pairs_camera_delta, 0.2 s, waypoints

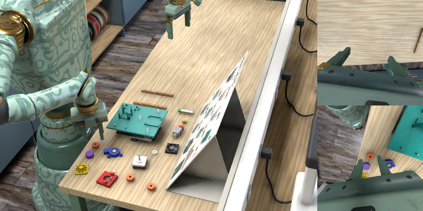R -215 105 1531, 7 79 61, 98 -17 12, 41. L 83 -307 1863, 7 79 61, -60 52 -61, 110. Base. Camera 1055, -6 -79 -61

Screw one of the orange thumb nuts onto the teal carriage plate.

R: position x=+1 y=+15 z=+13 rotation rx=+0.0 ry=+0.1 rz=+0.0 | L: position x=+0 y=+0 z=+0 | base forward=+0 left=+0 turn_left=+0.0
